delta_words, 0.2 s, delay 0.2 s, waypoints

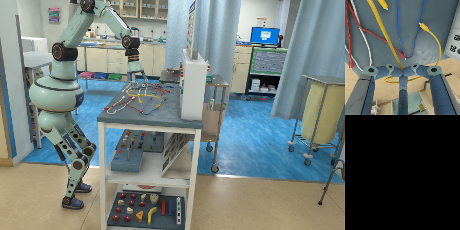R -165 348 1398, 20 96 -19, 73 -28 -62, 2, tips 0 -9 132, 9 4 132, -7 6 133. Base. Camera 1336, 2 33 94, 100 -7 0

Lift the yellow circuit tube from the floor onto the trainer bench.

R left 21 down 51 near 20 tipaway 3 cw 5 tipleft 2 close 2t500507495i490496492m510492491 B500500500
